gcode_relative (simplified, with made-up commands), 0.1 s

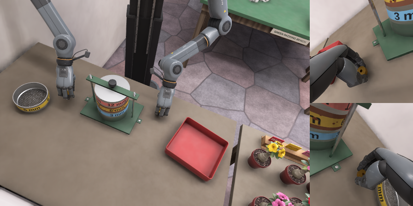R 432 -323 852, 0 -1 -100, 100 1 0, 19, tips 17 28 123, 25 61 124, 6 66 125, -14 58 121. L 474 88 817, 0 -1 -100, -99 15 0, 21, tips 16 -27 123, 25 -63 125, 6 -64 124, -14 -58 121. Base. Camera 1005 -62 1639, -56 13 -82, 2 99 14

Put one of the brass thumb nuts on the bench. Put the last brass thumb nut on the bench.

T1 G91 G1 X-0.3 Y-1.0 Z-7.5 A0.0 B0.0 C0.0 S4.1
T1 M100 (index) 0.0 -1.3 -0.1
T1 M100 (middle) 0.0 -1.0 -0.2
T2 G91 G1 X0.0 Y0.0 Z0.0 A0.0 B0.0 C0.0 S5.5
